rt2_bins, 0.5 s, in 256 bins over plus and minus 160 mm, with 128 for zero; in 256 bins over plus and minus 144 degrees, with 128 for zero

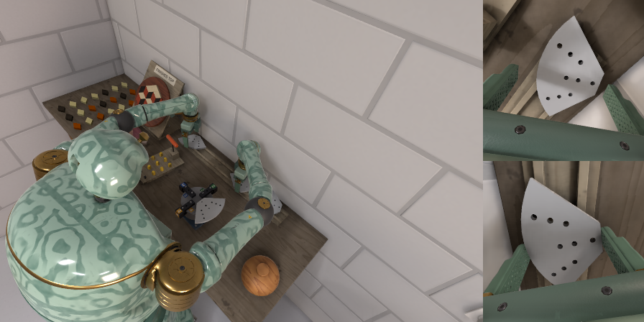R 612 -78 33, 0 0 -100, -99 -11 0, 87. L 652 266 55, 0 0 -100, 95 32 0, 106. Base. Camera -29 -420 992, 58 33 -75, 59 -80 10

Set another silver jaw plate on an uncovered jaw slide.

0 98 139 197 128 128 125 75 128 128 128 128 128 128 8 128 128 128
